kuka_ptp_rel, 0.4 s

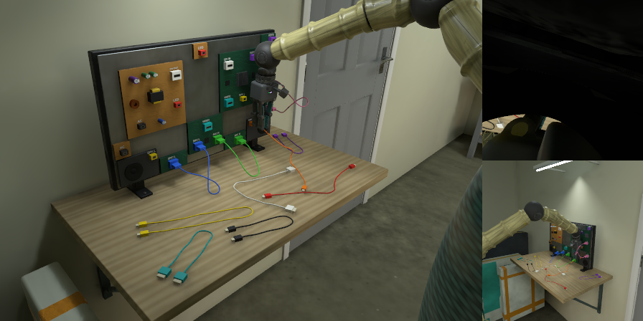R joints 128 15 26 72 -34 -60 16, 934 -202 131, 10 0 -100, 10 -99 1, 12. Torso joints 550. Camera 14 575 589, 71 -54 -45, -60 -80 1

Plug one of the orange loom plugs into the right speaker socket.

PTP_REL {A1 1.01, A2 0.35, A3 -0.37, A4 1.85, A5 -0.16, A6 0.80, A7 0.50}
GRIP(0.0)
